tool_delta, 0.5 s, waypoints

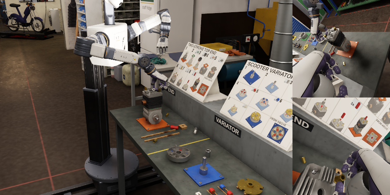R 76 573 1565, -1 100 0, 97 1 24, 12, tips 17 28 106, 18 65 108, 6 44 74, -10 40 66, -21 39 60. L 93 465 1955, 0 100 0, 22 0 97, 15, tips 17 -26 106, 17 -68 107, 7 -43 74, -10 -40 66, -22 -40 59. Base. Camera 787, 0 36 93, 100 1 0

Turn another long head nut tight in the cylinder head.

R499501501499500431500t500500500i500500500m500500499r500500500l500500499 L500500500500500500499t500500500i500500500m500500500r500500500l500500500 B500500500
